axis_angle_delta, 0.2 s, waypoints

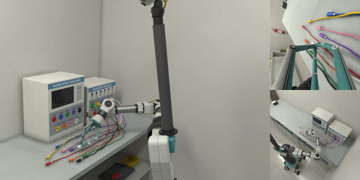R 528 -226 948, 32 72 -61, -25 -56 -79, 1, tips 0 -5 197, 7 1 199, -8 3 199. Base. Camera -2 1280 1660, 15 -96 -23, -98 -17 6

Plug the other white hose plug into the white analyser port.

position: -0.1 -0.1 0.1; rotation: 0.48 0.54 0.69 0.1; gripper: 0.0; thumb: 0.0 0.2 0.0; index: -1.0 -0.2 -0.4; middle: 0.9 -0.4 -0.4
base: 0.0 0.0 0.0
